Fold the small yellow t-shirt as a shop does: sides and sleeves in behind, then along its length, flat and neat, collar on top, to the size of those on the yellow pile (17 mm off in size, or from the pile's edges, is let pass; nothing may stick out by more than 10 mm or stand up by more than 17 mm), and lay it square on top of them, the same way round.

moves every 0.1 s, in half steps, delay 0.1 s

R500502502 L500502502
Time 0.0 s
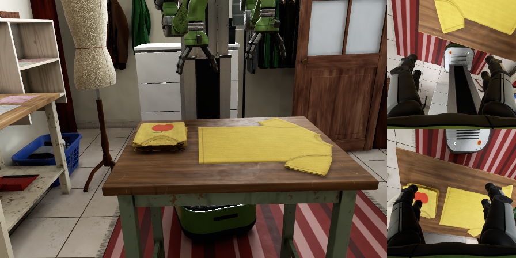C519 R503543557500600500597500525126t518426647i518574647m482574647r482426647e478503626 L575533570500600500403500475126t518574647i518426647m482426647r482574647e576499641

B504501496
B513502487
B525504476
B537506465
B546507457
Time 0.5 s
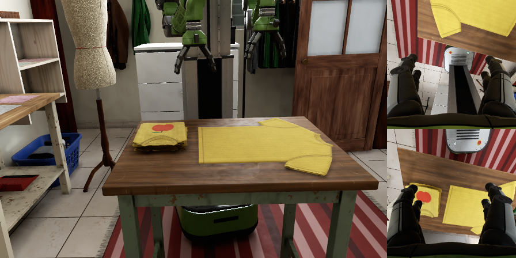C519 R501542553500600499598500520126t518426647i518574647m482574647r482426647e479503623 L573532562500600499402500480126t518574647i518426647m482426647r482574647e578499634

B551507452
B551507451
B547507454
B541506460
B531504469
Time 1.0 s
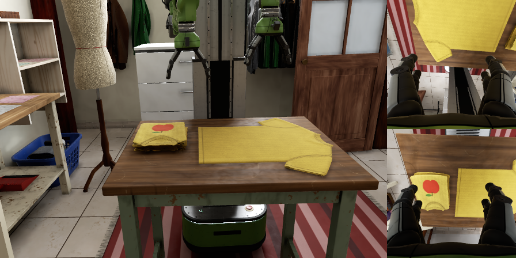C519 R494543530500600500600500502126t518426647i518574647m482574647r482426647e484503606 L566533526500600501400500498126t518574647i518426647m482426647r482574647e583499600

B519503481
hold
hold
L501502508t500499500i500501500m500501500r500499500 B500500500
R503508505500494500500t500506500i500494500m500494500r500506500 L503508507500494500500t500494500i500506500m500506500r500494500
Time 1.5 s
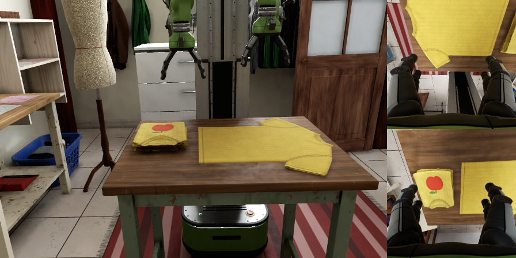C519 R490543527500600500600500498126t518426647i518574647m482574647r482426647e485503601 L563533520500600500400500503126t518574647i518426647m482426647r482574647e583499589

R505516497500488500500t500512500i500489500m500489500r500511500 L506518501500488500500t500488500i500512500m500512500r500488500
R505520493500486500500t500511500i500489500m500489500r500511500 L508524501500486500500t500489500i500512500m500512500r500488500
R506520499500484500500t500509499i500489499m500489499r500511499 L507524507500484500500t500491500i500511500m500511500r500489500
R507520505500482500500t500506500i500489500m500489500r500511500 L508524513500482500500t500494500i500511500m500511500r500489500
R507520507500482500500t500505500i500489500m500489500r500511500 L509526518500480500500t500495500i500511500m500511500r500489500
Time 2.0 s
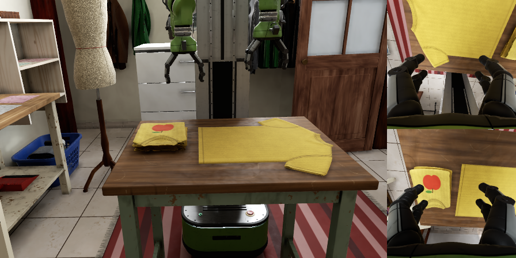C519 R491547526500600500600500510103t518440647i518559647m482559647r482441647e485505601 L564537521500600500400500491103t518560647i518441647m482441647r482559647e584503590

R509522507500480500500t500506500i500488500m500488500r500512500 L509528520500480500500t500495500i500511500m500511500r500489500e506506517
R510524503498478500500t500507500i500489500m500489500r500511500e500498500 L509528518500478500500t500493500i500511500m500511500r500489500e505504519
R508526501498476500500t500508500i500489500m500489500r500511500e499494504 L510530516500476500500t500492500i500511500m500511500r500489500e505508519
R508526503500476500500t500508500i500488500m500488500r500512500 L512532516500476500500t500491500i500512500m500512500r500488500
R510526503500476500500t500508500i500488500m500488500r500512500 L512534516500476500500t500491500i500512500m500512500r500488500
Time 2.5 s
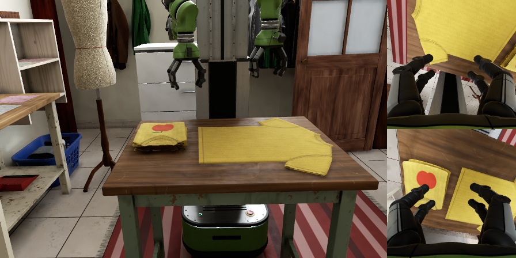C519 R494553527500600500595500532073t518452647i518540647m482540647r482459647e484506602 L567545526500600500405500468073t518548647i518460647m482460647r482540647e585508596

R512528504500474500500t500509500i500488500m500488500r500512500 L511534518500474500500t500491500i500512500m500512500r500488500
R510528503500474500500t500509500i500488500m500488500r500512500 L511536518500474500500t500492500i500512500m500512500r500488500
R509528505498474500500t500511500i500493500m500493500r500507500 L513536518500474500500t500490500i500506500m500506500r500494500
R512528504498472500500t500512500i500494500m500494500r500506500 L513536520500472500500t500488500i500506500m500506500r500494500
R512530504500472500500t500512500i500496500m500496500r500504500 L513536520500472500500t500488500
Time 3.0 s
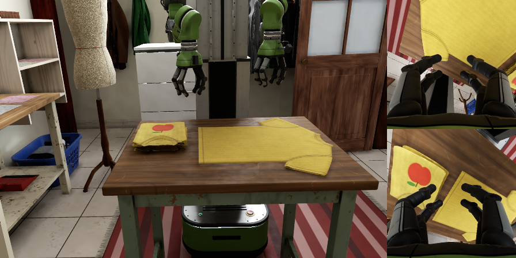C519 R497560528500600500584500555043t518467647i518526647m482526647r482474647e484508603 L571554530500600500416500445044t518533647i518473647m482473647r482527647e586515602

R510530503500472500500t500503500i500494499m500494499r500506499 L513536518500472498500t500496499i500508498m500508498r500492498
R511532506500472500500t500512496i500479493m500479493r500521493 L511538520500472500500t500488496i500521493m500521493r500479493
R512530504500472500500t500504500i500499500m500499500r500501500 L511538520500472500500t500497499i500502499m500502499r500498499
R512530504498472500500t500509498i500491497m500491497r500509497 L513538518500472500500t500490498i500509497m500509497r500491497
R510530503498472500500t500498502i500510503m500510503r500490503 L513538518500472500500t500503502i500489503m500488503r500511503
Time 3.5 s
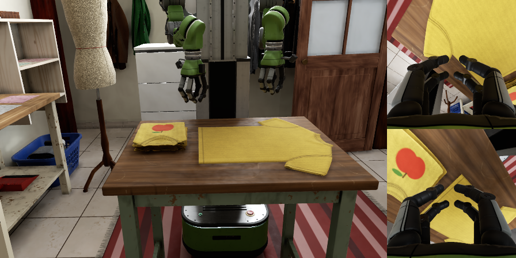C519 R500567528500600500568500573020t518478645i518515644m482515644r482485644e483510603 L574563534500600500432500427020t518522645i518486644m482486644r482514644e587519607

R512530504500472500500t500498501 L513536520500472500500
R512528504500472500500 L513536520500472500500i500490503r500510503
R510528503500472498500 L511536518498474498500m500496501
R510528503500474498500 L511534518498474498500
R510528503500474500500 L511534518500474500500
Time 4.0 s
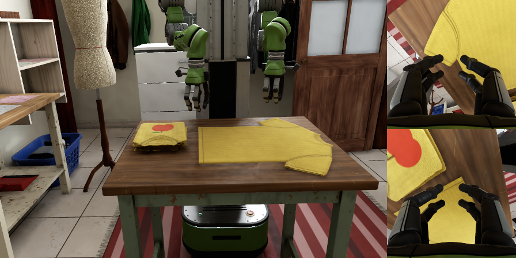C519 R502575529500600500546500589029t518477647i518522646m482522646r482478646e483512603 L577572539500600500453500412032t518524647i518476647m482476646r482524647e587522614

R510528503498474500500 L511534518500474500500
R510526503498476500500 L512532516500476500500
R510526503500478500500 L512530516500478500500
R508524503500478500500 L510530516500478500500
R508522503500480500500 L508528513500478500500
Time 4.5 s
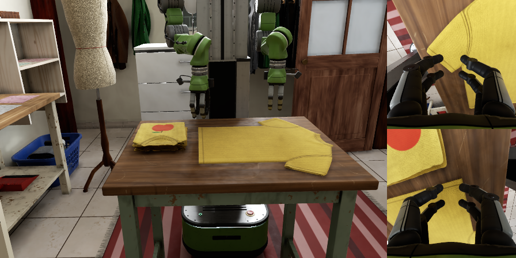C519 R505582530500600500525500597029t518477647i518522646m482522646r482478646e482513603 L581580544500600500475500403032t518524647i518476647m482476646r482524647e586523620

R508522503500480500500 L508526513500480500500
R508520503500482500500 L508524513500482500500
R506518501498484500500 L508522511498484500500
R506518501498484500500 L506522511498486500500
R504516503500486500500 L505518509500488500500
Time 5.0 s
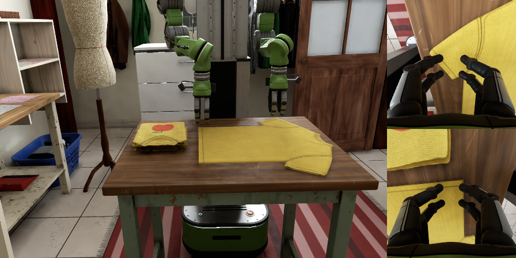C519 R507586530500600499507501600029t518477647i518522646m482522646r482478646e482515602 L583586547500600499493499400032t518524647i518476647m482476646r482524647e585523624

R502510502 L503512505500492500500
hold
L500502500
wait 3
L500504502
R500504500
hold
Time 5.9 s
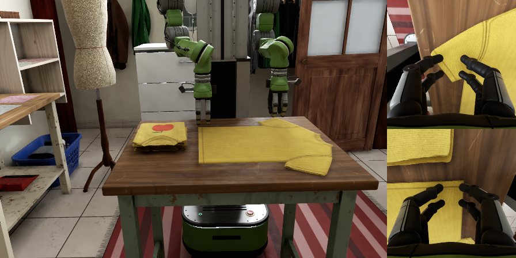C519 R507588530500600500503500600029t518477647i518522646m482522646r482478646e482515602 L584588548500600499497499400032t518524647i518476647m482476646r482524647e584522625

hold
hold
R504510503 L502510500
R506516503 L502518500
R508520503500498498500 L504520503502500498500
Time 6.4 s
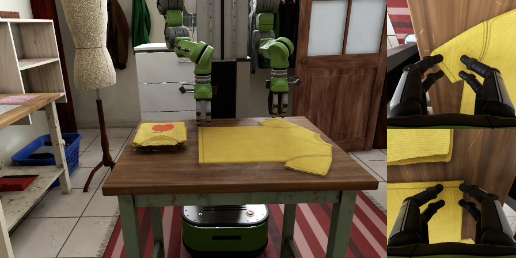C519 R508589531500600500503500600029t518477647i518522646m482522646r482478646e482515602 L584589548500600499497499400032t518524647i518476647m482476646r482524647e584522625

R508520501 L504520503
R506520501 L504520503
R506518503 L504518503
R504514503 L502514500
R500510500 L500510500
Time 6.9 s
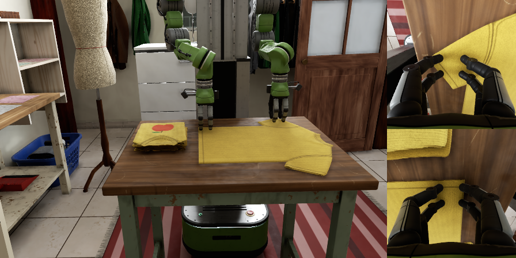C519 R510594531500600500502500600029t518477647i518522646m482522646r482478646e482517601 L585594548500600500497500400032t518524647i518476647m482476646r482524647e584523624

R500508500 L498508502
R500508502 L500508502
R500508502 L500508500
R500508500 L500508500
hold
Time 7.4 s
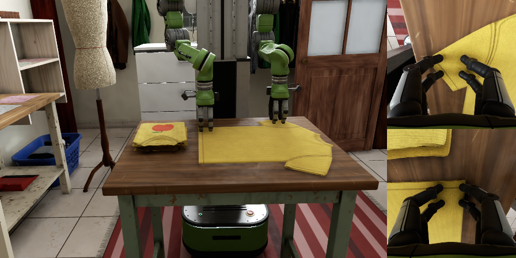C519 R510595531501600500502500600029t518477647i518522646m482522646r482477646e482517601 L585595548500600500497500400032t518524647i518476647m482476646r482524647e584523624

hold
R500506498t500501500i500499500m500499500r500501500 L500506498t500499500i500501500r500499500
R499506494t500505500i500495500m500495500r500504500 L499506494t500495500i500505500m500504500r500495500
R499506494r500504500 L499506492
R499506492t500504500i500495500m500495500r500504500 L499506492t500495500i500505500m500504500r500496500
R499506492t500504500i500495500m500495500r500504500 L499506492t500495500i500505500m500504500r500496500
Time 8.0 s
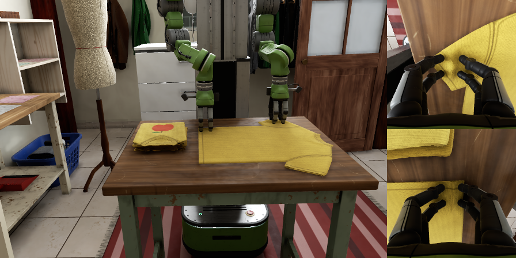C519 R510595530501600499502501600021t518481646i518519646m482519646r482481646e483518600 L585596547500600500497500400024t518520646i518480647m482479646r482519646e584524623

R499506494t500504500i500495500m500495500r500504500 L501506492t500495500i500505500m500504500r500496500
R499506494t500504500m500495500 L501506492t500495500i500505500r500496500
R499506494t500504500i500496500m500495500r500503500 L499506492t500495500i500505500m500504500r500496500
Rt500504501i500496500m500495500r500503501 Lt500496500i500505500
R500506498t500504501i500496500m500495500r500503501 Lt500496500i500505500m500504501r500497501
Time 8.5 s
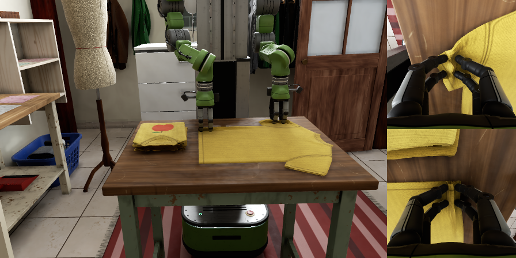C519 R510595528501600500502500600009t518488646i518513646m482512646r482487646e483518599 L585596545500600500497500400010t518512646i518486646m482484646r482513646e584525621

Rt500504500i500495500m500495500r500504500 Lt500496500i500505500r500497501
Rt500506500i500495500m500495500r500505500 Lt500496500i500505500m500504500r500496500
Rt500506500i500495500m500495500r500505500 Lt500496500i500505500m500505500r500495500
Ri500494500m500494500r500505500 Lt500495500i500505500m500505500r500495500
Rt500500499i500493499m500493499r500506499 Li500506499m500504500r500496500
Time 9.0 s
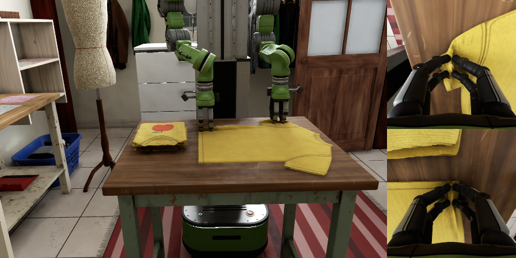C519 R510595528500600499502501600002t518492647i518510647m482508647r482490647e483518599 L585595545500600500497500400001t518508647i518491647m482488646r482509646e584525621

Ri500497499m500492499r500507499 Lt500499499i500502499m500505500r500495500
Rt500505498i500495498m500495498r500505498 Lm500506500r500494500
Rt500517493i500480490m500480489r500521490
Rt500527485i500465478m500465476r500535477 Lt500491497i500512495m500511495r500489495
Rt500533478i500456466m500457465r500544466 Lt500480490i500527485m500527484r500473483
R498506502 L500506502t500471482i500540472m500540471r500460470
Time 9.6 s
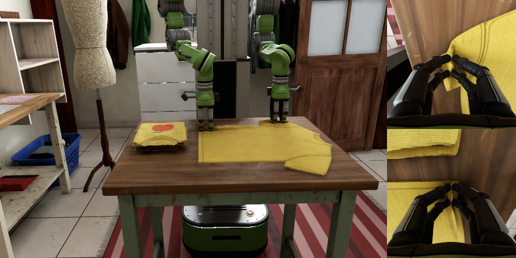C519 R510595528501600499502501600000t518493647i518509648m482507648r482491648e483518599 L585595545500600500497500400000t518507647i518491647m482490648r482506648e584525621

R498502502i500456467m500457466r500543467 L500498502t500469479i500543467m500543467r500458466
R500498500 L500488500i500543468m500543468r500458467
R500496500 L500482498
R500496500 L501482496
R498496498 L499482496
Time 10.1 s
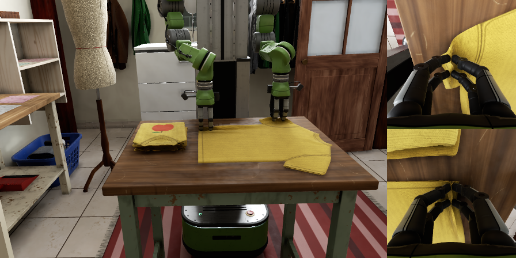C519 R510594528501600500502500600000t518493647i518509647m482506647r482491647e483518599 L585592544500600500497500400000t518507647i518491647m482491647r482506647e584524621

R500496498 L499480494
R500494498 L499480492
R501494496 L500478490502498500500
R501496496504500501500 L500478488
R499496496506500501500 L501478482504500501500
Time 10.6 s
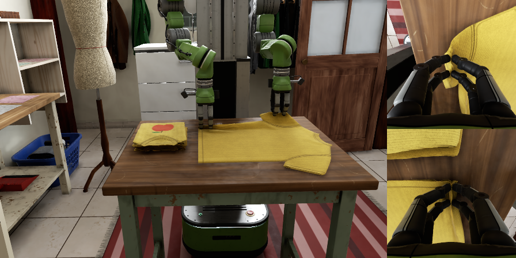C519 R510592527500600501502499600000t518493647i518509647m482506647r482491647e484517598 L585585542500600501498501400000t518507647i518491647m482491647r482506647e584524618

R499494492506500501500 L499480480508500499500
R499496492508500499500 L499480478508500499500
R499496492508500499500 L500480476508500501500
R500494490508500499500 L498480471508500501500
R502494490508500501500 L499482469508500499500
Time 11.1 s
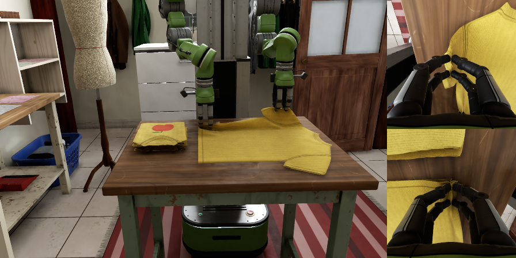C519 R510590525501600507502493600000t518493647i518509648m482507647r482491647e485517594 L585579536500600507498507400000t518506647i518491647m482491647r482506647e584525610

R502496490508500501500 L499484465508500499500
R500498490508500499500 L499486465510500500500
R500498488508500499500 L499488464510500500500
R500498488510500500500 L500490462508500499500
R500498488510500502500 L500492460508500499500
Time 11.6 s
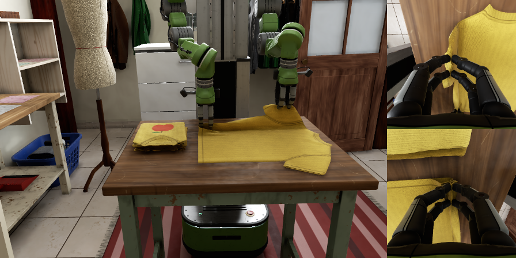C519 R510589522501599515502485599000t518493647i518509648m482507648r482491647e487516587 L584575526501599516498516401000t518506646i518491647m482491647r482506647e584524594

R500500486508500501500 L500494460508500501500
R500500486508500499500 L498498459508500501500e501474441
R500500488510500500500e505488481 L498502459508500499500e501468441
R498502488510500500500 L500504460508500499500
R498504488508500499500 L500508460508500499500
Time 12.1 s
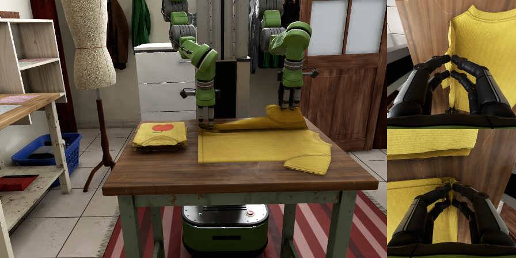C519 R510588519501597524502476597000t518493647i518509648m482507648r482491647e490514578 L584573515501597525498525403000t518506646i518491647m482491647r482506647e584519578

R500504486508500501500 L500510460508500501500
R500504488508500501500 L500512462508500501500
R500504488508500499500 L499514464506500499500
R500506490508500499500 L499516467506500499500
R501506492508500499500 L499518469506500499500
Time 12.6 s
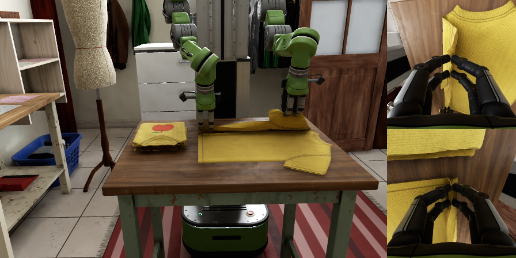C519 R509589515501595533502467595000t518493647i518509648m482507648r482491647e492512567 L584576504501594534498534406000t518506646i518491647m482491647r482506647e584516560

R499506492508500499500 L498520471506500501500
R499506492508500501500 L500520474508500501500
R501506494508500501500 L500522476508500499500
R501506494508500499500 L499524478506500499500
R499508496508500499500 L499524482506500501500
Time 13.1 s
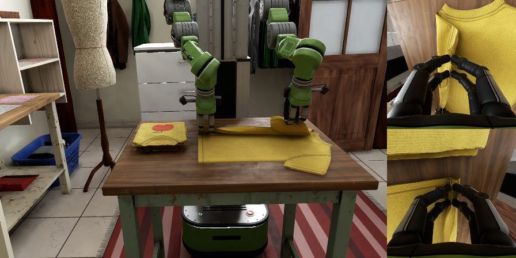C519 R509590513501592540502460592000t518493647i518509648m482507648r482491647e493511559 L584582496501591541498541409000t518506646i518491647m482491647r482506647e584514547

R499508496506500501500r500543468 L500524486504500501500
R501508496506500501500 L500524488504500499500
R500508498506500499500 L500522490506500499500
R498506498506500499500 L499520492506500501500t500470480
R498506498506500501500 L501522494504500501500
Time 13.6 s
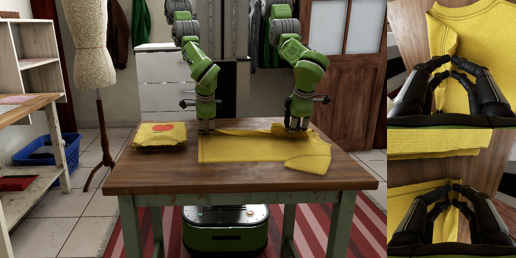C519 R509591512501589546502454589000t518493647i518509648m482507648r482491647e494510554 L584587493501589546498546411000t518506646i518491647m482491647r482506647e584511539

R500506498504500501500 L501520496504500501500
R500508500504500499500 L499518496504500501500
R500506500504500499500 L498516498502500498500
R500506502504500501500 L500514500502500498500
R500504502
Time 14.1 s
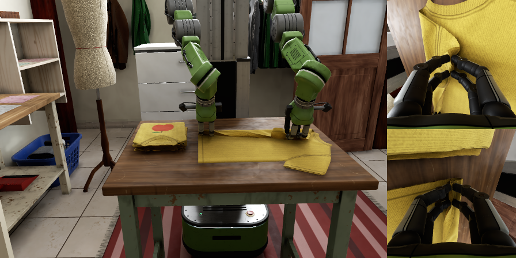C519 R509593511501587550502450587000t518493647i518509648m482507648r482491647e494508549 L584592492502586550498550414000t518506646i518491647m482491647r482506647e583506531

hold
hold
hold
hold
hold
hold
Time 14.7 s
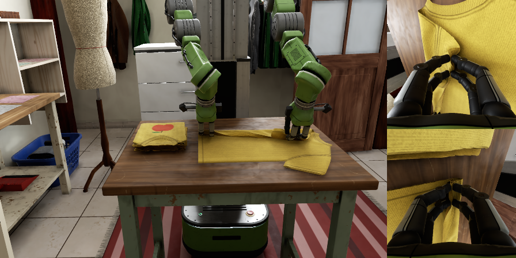C519 R509593511501587550502450587000t518493647i518509648m482507648r482491647e494508549 L584592492502586550498550414000t518506646i518491647m482491647r482506647e583506531

R499502496
R500502490
R500502488
R500502488
hold
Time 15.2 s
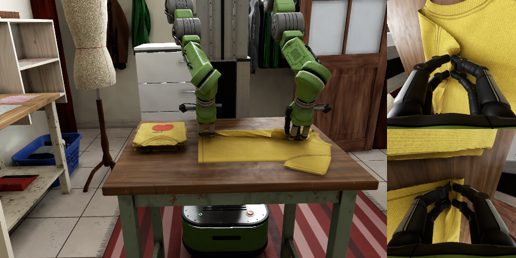C519 R509593509501587550502450587000t518493647i518509648m482507648r482491647e495508547 L584592492502586550498550414000t518506646i518491647m482491647r482506647e583506531

hold
hold
hold
hold
R498500498t500531480i500456468m500457467 L498502498t500471481m500542469r500459469
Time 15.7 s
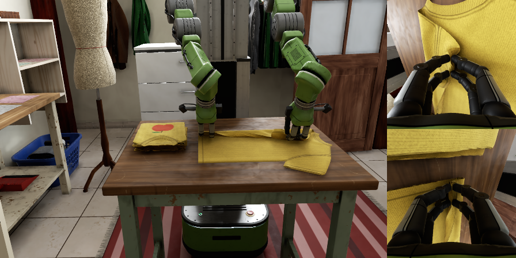C519 R509593508501587550502450587000t518493647i518509648m482507648r482491647e495507546 L584592492502586550498550414000t518506646i518491647m482491647r482506647e583506531

R499498496t500521487i500468479m500469479r500531480 L499500496t500481488i500532480m500531480r500471480
R501498494t500499497i500494494m500496494r500505495 L499498494t500502497i500506494m500506494r500497495
R501498494t500483500i500514499m500517499r500485499 L499498494t500518500i500486499m500486499r500518499
R499498496t500480500i500519499m500520499r500481500 L499498496t500520501i500481500m500482500r500521500
R499498496t500482501i500521501m500521501r500481501 L501498496t500518502i500479502m500480502r500523502
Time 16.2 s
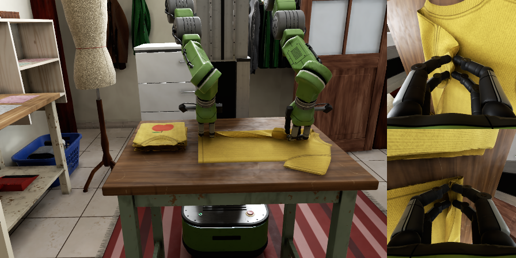C519 R509592506501587550502450587021t518480646i518517646m482517646r482482646e495506544 L584591491502586550498550414022t518520646i518483646m482482646r482517645e583504529

R499498496t500493500i500510501m500510501r500491501 L499498494t500507501i500490501m500491501r500510501e502496490
R501498496t500499500i500502500m500502500r500498500 L499498494t500501500i500498500m500498500e500496490
R501498496t500502500 L499498496t500498500i500501500m500501500r500499500e500490488
R501496494i500499500m500499500 L499496494
R499498496t500501500 L501498496t500499500
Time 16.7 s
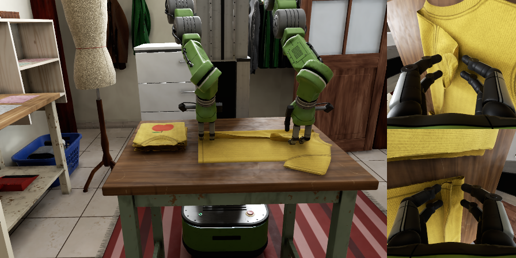C519 R509591505501587550502450587037t518474646i518526646m482526646r482473646e495506543 L584590489502586550498550414037t518527647i518474646m482473646r482527646e583503527

R499498496 L501500496
hold
R500500500
hold
hold
R500502502490500500500 L499500504490500500500t500503500i500497500m500497500r500502500
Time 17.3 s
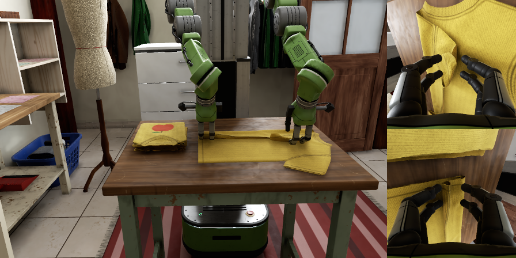C519 R509590504501587550502450587036t518474646i518526646m482526646r482473646e495505542 L584590488502586550498550414036t518526647i518474646m482474646r482527646e583501525

R500500502480500499500 L499498506480500501500t500509500i500491500m500492500r500508500
R499498506476500500500 L498498512478500501500t500509500m500491500r500509500
R499496506476500500500 L500496512478500501500
R499500504478500501500 L500498510478500501500i500497500
R500502500478500501500 L499502506478500501500
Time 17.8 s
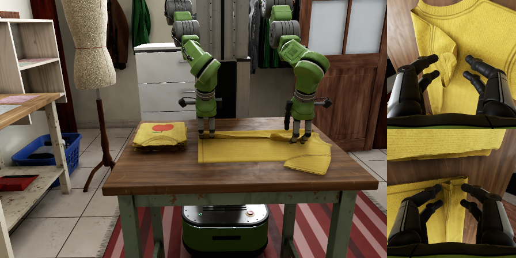C519 R509589504501594535502465594036t518474646i518526646m482526646r482473646e493510555 L584589489501593536498536407053t518535647i518466646m482466646r482534646e584514542

R500504498478500499500 L499508506478500499500
R500508500478500499500 L499512508476500498500
R500510502478500501500 L500512510476500500500
R499508504476500500500 L500512512478500501500
R500506502476500500500 L500512512478500501500
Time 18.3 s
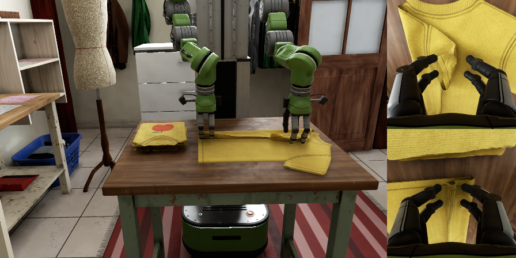C519 R509591503500599515502485599036t518474646i518526646m482526646r482473646e491515568 L584591490501599515498515401055t518535647i518465646m482465646r482536646e584522558

R500508500478500501500 L499512508478500501500
R499508492 L499508494486500500500
R500506486496500499500 L499504480
R499504478 L500504474
R499504480 L500504472
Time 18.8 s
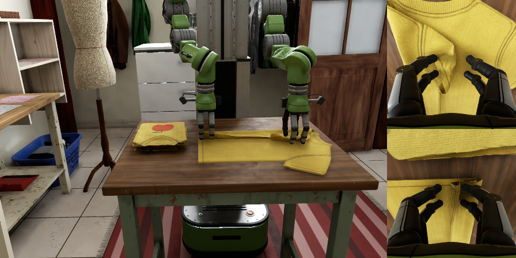C519 R509591501500600500502500600036t518474646i518526646m482526646r482474646e490518575 L584593489500600500498500400055t518535647i518465646m482465646r482536646e584525566

R499500480 L500502474
R501502482 L500500476
R500502484 L499500478
R499502482 L500500476
R499502482 L500500474
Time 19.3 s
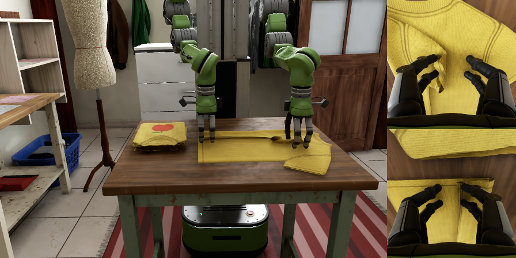C519 R509592495500600500502500600036t518474646i518526646m482526646r482474646e491517569 L584593482500600501498501400055t518535647i518465646m482465646r482536646e584523558

R499502480 L498502473
R499504482 L500502476
R501502480 L500500476
R501500480 L500500474
R499500482 L500502476
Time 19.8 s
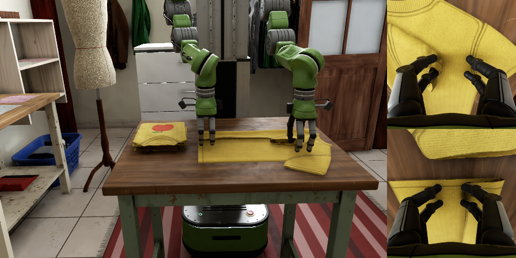C519 R509592490500600500502500600036t518474646i518526646m482526646r482474646e492516564 L583593474500600501498501400055t518535647i518465646m482465646r482536646e584520551

R499494478 L500502476
R500486474 L500500474
R500484474 L498500473
R500484474 L498498475
R498482473 L499486482
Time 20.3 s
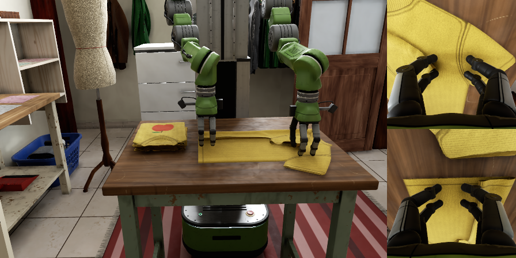C519 R509589482500600500502500600036t518474646i518526646m482526646r482474646e493513556 L583593466500600501498501400055t518535647i518465646m482465646r482536646e584514541

R498482473 L500470486
R500482474 L500464490
R500480474 L499462492
R500472476e504472472 L499460492e499494492
R499460478 L497458495
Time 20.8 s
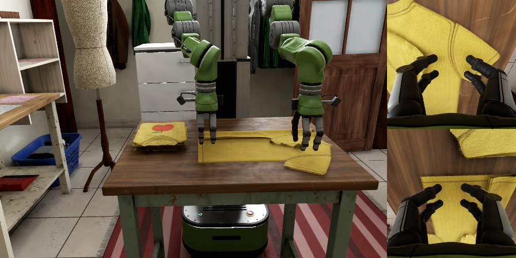C519 R509585475500600500502500600036t518474646i518526646m482526646r482474646e494510550 L583586463500600500498500400055t518535647i518465646m482465646r482536646e584513539

R499456480 L497456495
R499458482 L497458495
R500476490 L498476500
hold
R500500500
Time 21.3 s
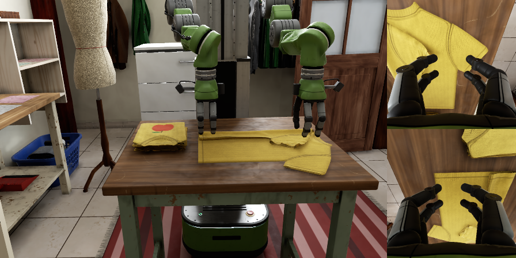C519 R508574470500600500502500600036t518474646i518526646m482526646r482474646e494504546 L583575461500600500498500400055t518535647i518465646m482465646r482536646e583512539

hold
L500500502
R500500502
hold
Re501508496 L500500502e499500494
Re501512496 Le499504494
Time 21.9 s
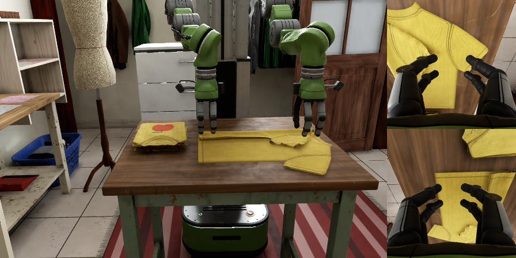C519 R509574469500600500502500600036t518474646i518526646m482526646r482474646e494504545 L583575461500600500498500400055t518535647i518465646m482465646r482536646e583512539

Re501508496 Le499506494
R500500502e501504496 Le499504494
Re501502496 Le499502494
Re501500496 Le499500494
Re501498494 Le499500494
